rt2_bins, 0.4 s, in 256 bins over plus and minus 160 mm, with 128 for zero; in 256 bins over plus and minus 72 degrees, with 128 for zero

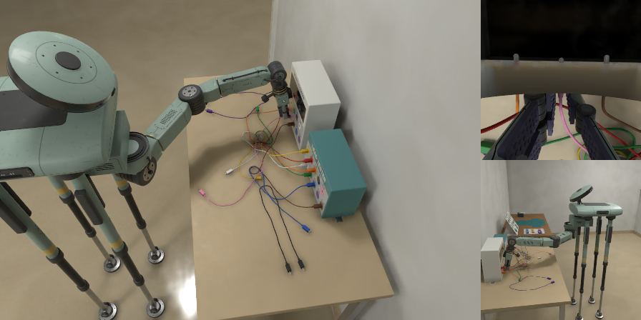R 847 356 62, 23 0 -97, 1 -100 0, 12. Base. Camera 474 -804 1175, 9 63 -77, 99 -14 0

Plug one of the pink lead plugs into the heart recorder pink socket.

0 134 128 128 128 128 128 255 128 128 128
